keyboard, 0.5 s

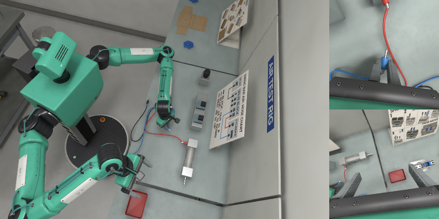R -20 855 135, 50 85 -18, -34 0 -94, 110. L 106 1246 522, 18 97 -18, -72 0 -69, 14. Base. Camera 2177, 7 89 46, 100 -7 0

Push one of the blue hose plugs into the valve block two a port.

R> w1 L> d68 f2 w74 k1 q19 l1 x13
